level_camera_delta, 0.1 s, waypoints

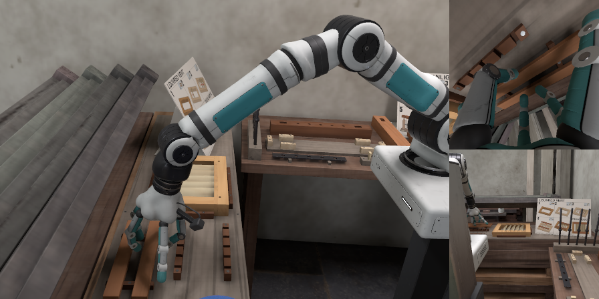R -141 578 719, -25 97 -1, -97 -25 -2, 45, tips 0 -30 146, 113 -37 129, 18 24 147, -18 25 147, -112 -37 130. Camera 1446, 2 43 90, 100 -4 0

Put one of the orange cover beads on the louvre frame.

R500500500500500500501t500500500i501500500m500500500r500501500l499500499
